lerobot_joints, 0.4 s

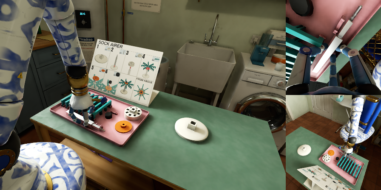R joints -25 27 17 127 -17 28 -144, 335 230 22, 0 0 -100, -94 -34 0, 25, tips 0 -25 147, 10 8 149, -21 11 146. Torso joints 520. Camera 128 -316 514, 61 60 -53, 73 -68 8
{"j1.pos": -24.7, "j2.pos": 27.3, "j3.pos": 17.4, "j4.pos": 127.1, "j5.pos": -17.2, "j6.pos": 28.0, "j7.pos": -144.4, "grip.pos": 18, "thumb_x.pos": 0.0, "thumb_y.pos": -25.0, "thumb_z.pos": 147.2, "index_x.pos": 10.4, "index_y.pos": 8.2, "index_z.pos": 148.6, "middle_x.pos": -20.7, "middle_y.pos": 10.8, "middle_z.pos": 146.0, "t1.pos": 520.4}

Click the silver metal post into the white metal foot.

{"j1.pos": -24.2, "j2.pos": 26.3, "j3.pos": 18.0, "j4.pos": 127.1, "j5.pos": -16.7, "j6.pos": 28.9, "j7.pos": -144.9, "grip.pos": 0, "thumb_x.pos": 0.0, "thumb_y.pos": -3.4, "thumb_z.pos": 136.8, "index_x.pos": -15.9, "index_y.pos": -9.6, "index_z.pos": 127.3, "middle_x.pos": 3.0, "middle_y.pos": -1.8, "middle_z.pos": 132.5, "t1.pos": 520.5}
